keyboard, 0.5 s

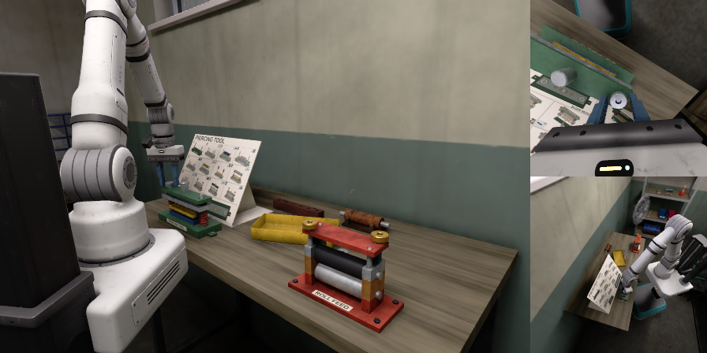R -332 275 1051, 0 100 0, -98 0 21, 39. Base. Camera 402, -1 25 97, 100 5 0

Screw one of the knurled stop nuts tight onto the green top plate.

> f2 e11 x39
